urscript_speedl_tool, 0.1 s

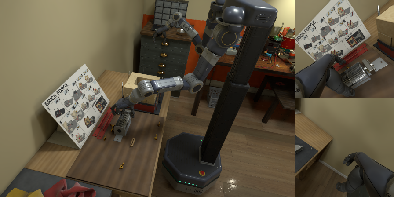R 139 568 1566, 0 100 1, -98 0 21, 64, tips 15 7 125, 24 86 125, 6 86 125, -10 40 66, -21 39 59. L -76 727 824, 0 100 0, 98 0 -20, 87, tips 15 5 124, 23 -96 127, 6 -98 125, -10 -41 66, -22 -40 59. Base. Camera 832, 5 59 80, 100 -8 0

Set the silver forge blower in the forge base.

speedl(in_tool([0.000, 0.000, 0.000, 0.00, 0.00, 0.00]), a=5) # right
rq_move(85) # right
set_thumb([0.000, 0.000, 0.000]) # right
set_index([0.000, 0.000, 0.000]) # right
set_middle([0.000, 0.000, 0.000]) # right
set_ring([0.000, 0.000, 0.000]) # right
set_little([0.000, 0.000, 0.000]) # right
speedl(in_tool([-0.002, -0.010, 0.120, 0.00, 0.00, 0.00]), a=5) # left
rq_move(22) # left
set_thumb([0.000, 0.000, 0.000]) # left
set_index([0.000, 0.000, 0.000]) # left
set_middle([0.000, 0.000, 0.000]) # left
set_ring([0.000, 0.000, 0.000]) # left
set_little([0.000, 0.000, 0.000]) # left
set_base([0.000, 0.000, 0.00])
